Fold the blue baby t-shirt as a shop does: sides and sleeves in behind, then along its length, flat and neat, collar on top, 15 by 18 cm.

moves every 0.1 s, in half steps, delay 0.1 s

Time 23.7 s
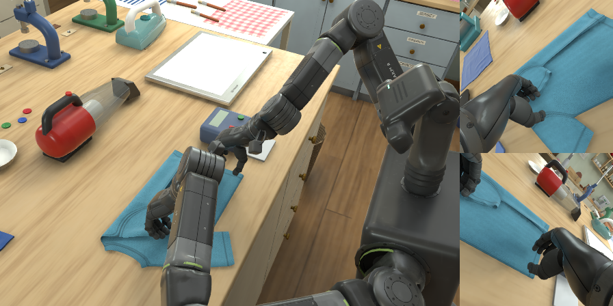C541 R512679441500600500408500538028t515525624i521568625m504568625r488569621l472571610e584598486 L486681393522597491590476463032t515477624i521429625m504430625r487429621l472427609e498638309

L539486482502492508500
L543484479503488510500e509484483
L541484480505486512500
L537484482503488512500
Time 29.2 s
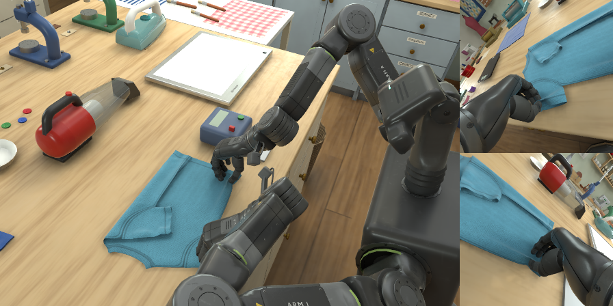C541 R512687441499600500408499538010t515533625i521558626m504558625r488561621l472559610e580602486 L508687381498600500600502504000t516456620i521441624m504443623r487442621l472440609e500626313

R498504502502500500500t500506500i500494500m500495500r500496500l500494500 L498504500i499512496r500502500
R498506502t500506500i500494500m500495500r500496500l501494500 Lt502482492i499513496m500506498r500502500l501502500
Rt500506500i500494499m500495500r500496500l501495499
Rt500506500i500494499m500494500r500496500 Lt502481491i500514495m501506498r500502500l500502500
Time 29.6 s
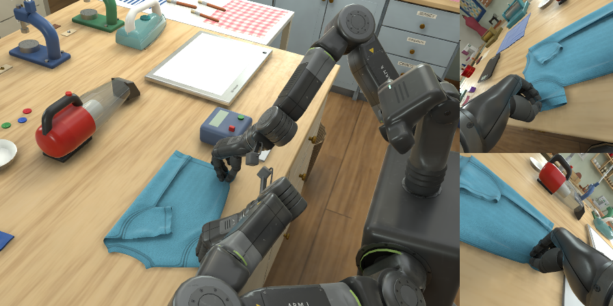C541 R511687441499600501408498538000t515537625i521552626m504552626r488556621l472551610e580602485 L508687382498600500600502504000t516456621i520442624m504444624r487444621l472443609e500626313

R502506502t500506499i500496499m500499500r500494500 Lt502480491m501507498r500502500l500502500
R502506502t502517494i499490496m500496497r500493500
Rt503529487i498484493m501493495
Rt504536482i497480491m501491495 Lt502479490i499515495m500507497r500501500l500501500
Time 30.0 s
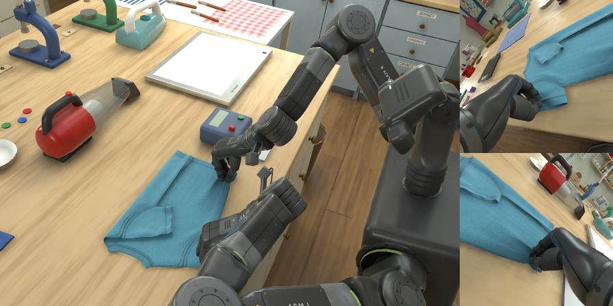C541 R511686441499600501408499538000t515538626i521551626m504550626r488550622l473549609e580602485 L508687381498600500600502504000t517456621i521442624m504445624r487446621l472444609e500626313

Rt504530484
Rt505527486 Li499516494r500501500l500501500
Lt502478489m501507497r500502500l500501500
Li499516494l500501500
hold
Lm500507497l500501500
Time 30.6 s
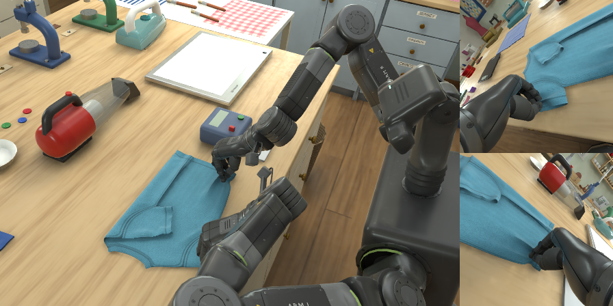C541 R511687441499600501408499538000t513548622i522547624m505549625r488547621l473549609e579602485 L507687381498600500600502504000t517456622i521442625m504446624r487449621l472446609e500626313

Lt502477489
L502504500
R502500500 L502500500i500516493
R500498500 L500494500r500501500
R500494502 L498484500i499517493m501507497l500501500
R502490502 L498474500
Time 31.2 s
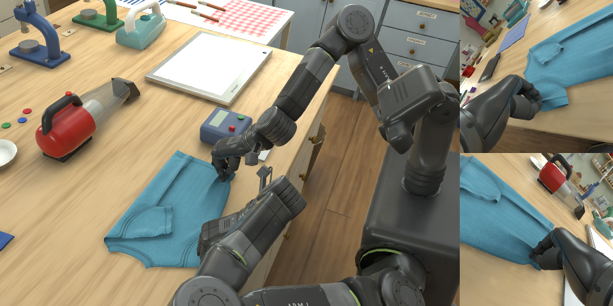C541 R511687441499600501408499538000t513548622i522547624m505549625r488547621l473549609e580602485 L507686382498600500600502504000t517455622i522442625m504448624r487449621l472447609e500626313

R502486502498500498500t505524487 L496466502500502496500t502478489
R500484500496500494500 L492462504500506494500i499518493
R498484502495500490500 L486462507499510490500
R496486502495500488500 L484466507499512488500
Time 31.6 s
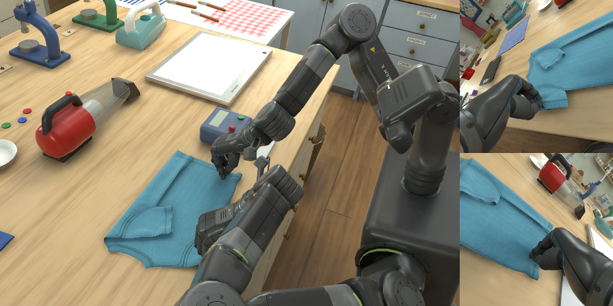C541 R510684442502600499408502538000t514548622i522547624m505549625r488547621l473549609e581601486 L506680382501600499600499501000t517455622i521442626m504448624r487450621l472448609e502624310

R494490502495500488500 L480470507499512486500t502477488r500501500
R494492502493500488500t502502499i498498499m499499499r500502500l500501500 L481472509499512484500
R496492502493500488500i498500499r500504500l500504500 L481478509499512486500
R496492504495500488500i498499499 L483482509501510488500l500501500
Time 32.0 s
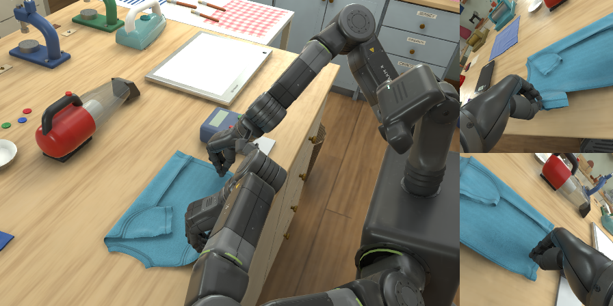C541 R509682442510599496408510538000t513548622i522547625m504550625r488547621l473549609e580602487 L502674383511599498599489493000t517455622i521442626m504448624r487450621l472448609e503624306

R498494502498500492500t505519492i498488495m501494497 L486488507502508492500e504498496
R500498502498500494500t504517492i499489495m501495497 L492492504500506494500
Rt503507497i500494498m500497499 L498494502
R502500502t501496500i501500500m499500500
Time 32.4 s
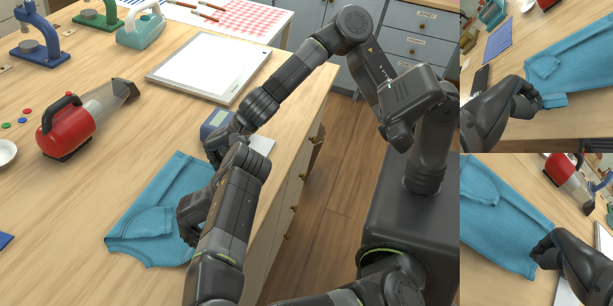C541 R509682442516598493409518538000t513549622i522549625m504551625r488551621l473553609e580603487 L499672385518598497598482487000t517455622i521442626m504448624r487451621l472449609e504624304

Rt501495500
hold
hold
R504496500500500502500t500495501i501503501m500503501r500503501l499503501 L500498502
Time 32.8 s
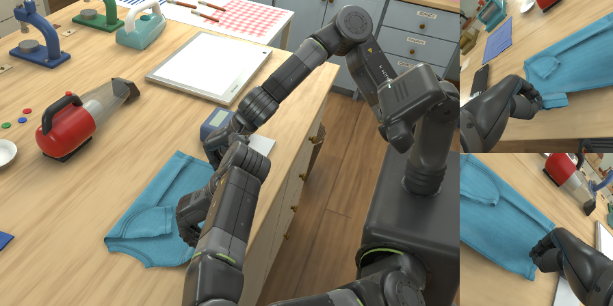C541 R509682442516598493409518538000t513546621i523550625m503550625r488551621l473553609e579603487 L499671385518598497598482487000t517455622i521442626m504448624r487451621l472449609e504624304

R504496498t500484502i501514502m499513502r500509501l499510502 L498496502500500498500
R506494496502500504500t500473502i502524502m499524502r500519501l499521501 L496494502500502496500
R510492493502500508500t500474501i501524501m500523501r500522500l500518500 L494492504500504496500
R514490491503500510500t501483500i499517499m501514499r500515499l501512499 L488492507498506494500
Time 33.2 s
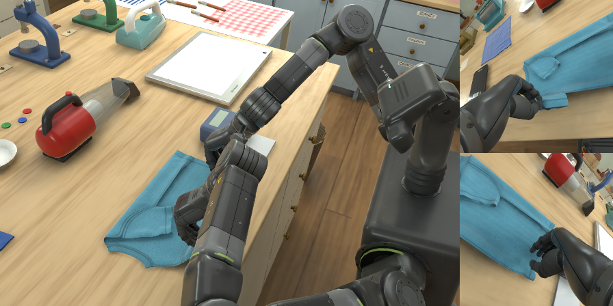C541 R509681442514599494409516538024t513527624i524566628m502567627r488564622l471567611e580602487 L498671385519598497597480486000t517455622i521442626m504448624r487451621l472449609e504624305

R515490489505500512500i498508498m502507498r500509499l501509499e511480489 L486490509498506492500
R515490487505500512500i498502499 L483488509497508490500
R515492487507500514500m501501499 L479488509499508490500
R515494485507500514500t501500501i499500500r500501500 L477490511499508490500
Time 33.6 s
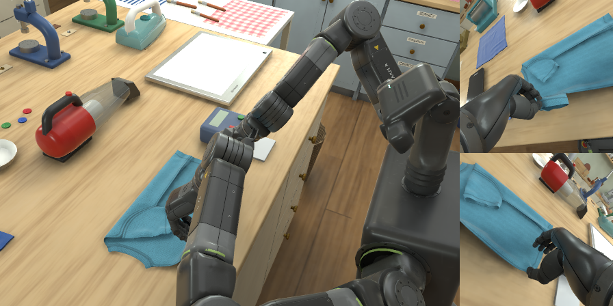C541 R512679439506600497408507538047t514516623i522578626m504578625r488576621l472579609e582599485 L495669387525597494595474482000t517454622i521442626m504448624r487451621l472449609e503625306

R517496485507500514500t501501501 L475492512497508490500
R517498485505500516500i499499499 L475494512497508490500
R515502485505500516500 L475494512498508492500
R513504487505500514500 L477496513498508492500
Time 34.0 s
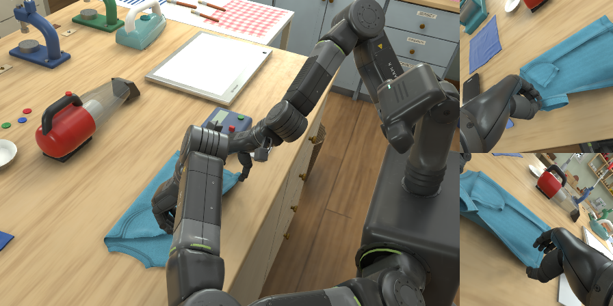C541 R514679437495600502408495538046t514516624i521577626m504577625r488577621l472579609e583596483 L489668389532594491591467477000t517454622i521442626m504448624r487451621l472449609e502625308

R513506487505500512500 L477496511498508492500
R511506489505500512500e491492483 L479498511500506492500
R509506489505500510500 L481498509500504494500
R508504492502500508500 L486498507500504496500
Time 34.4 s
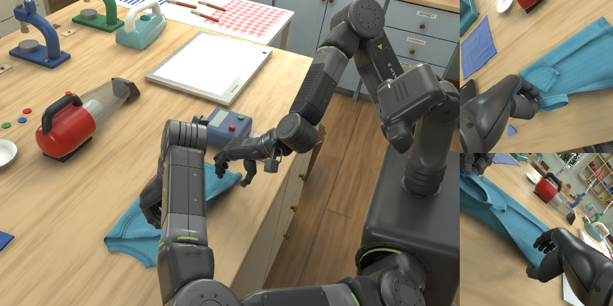C541 R516680434487599505409486538045t515516624i521576625m504577625r488577621l472579609e582595480 L484668391537592489588461473000t517454622i521442626m504448624r487451621l472449609e500626312

R506504496502500504500 L492500504
R504502498 L496498504500502498500
L500498502
hold
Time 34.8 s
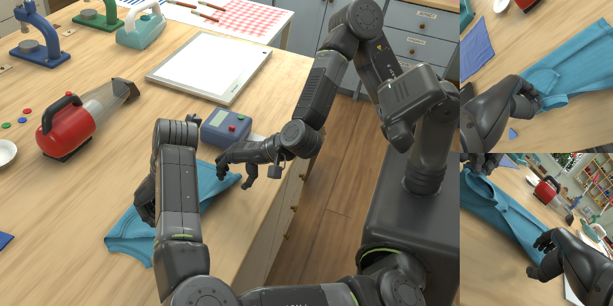C541 R516681433484599507409483538045t515516624i521576625m504577625r488577621l472579609e580594478 L482668392539591487587459471000t517454622i521442626m504448624r487451621l472449609e500627314

hold
R502500502500500502500
R500502500
R498506498
R494508496
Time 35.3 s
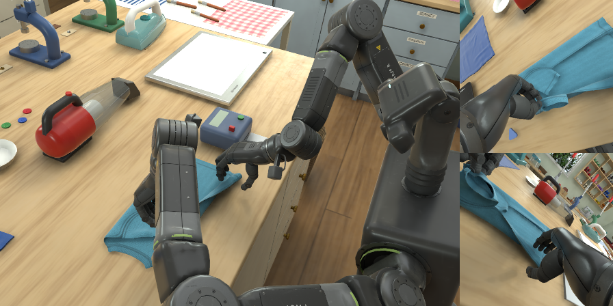C541 R516682433484598507409482538045t515516624i521576625m504577625r488577621l472579609e580594477 L482668392539591488587459471000t517454622i521442626m504448624r487451621l472449609e500627314

R492510496
R490510497
R490510499
R490506501
